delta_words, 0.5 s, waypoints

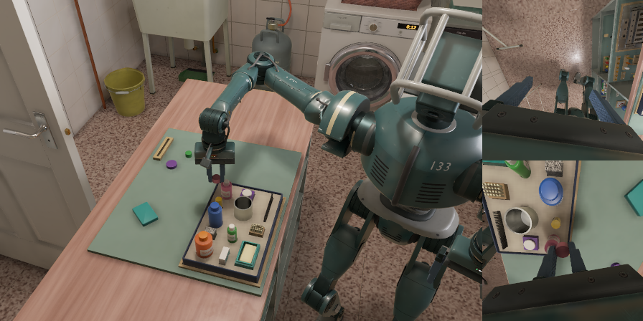R -79 893 895, -1 100 -1, -100 -1 -2, 24. L 423 746 430, 0 100 0, -80 0 60, 110. Base. Camera 1024, 0 68 73, 100 1 0

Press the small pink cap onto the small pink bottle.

R right 28 down 8 away 11 tipaway 0 close 5 L right 0 B500500500
